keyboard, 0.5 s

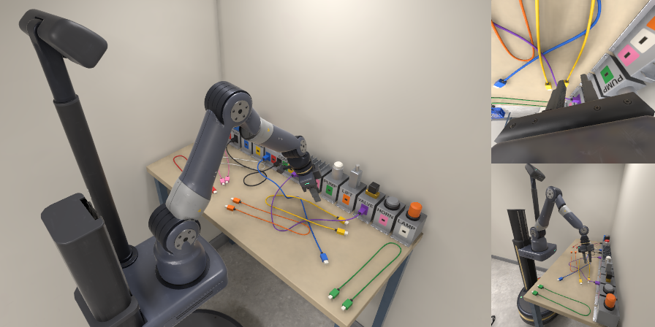R 230 852 939, 42 91 -3, 8 0 100, 32. Base. Camera 939, -2 60 80, 100 3 0

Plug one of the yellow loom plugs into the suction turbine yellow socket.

> d55 f13 s86 e12
